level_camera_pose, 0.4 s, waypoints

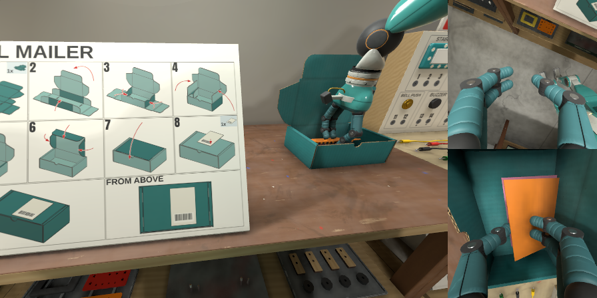R 319 184 434, -1 99 12, -14 -12 98, 25, tips 0 -23 146, 12 19 146, -12 19 146. L -364 13 -87, -16 98 15, 89 8 44, 28, tips 0 23 145, 12 -22 147, -12 -22 147. Base. Head -46 27. Camera 1073, 0 45 89, 100 0 0
R580546359499599512486488598025t500500500i500500500m500500500 L409503228484598515589508544028t500500500i500500500m500500500 B500500500 E500500

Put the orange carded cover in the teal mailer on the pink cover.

R580544356502600490486510599030t500501498i500503501m500504501
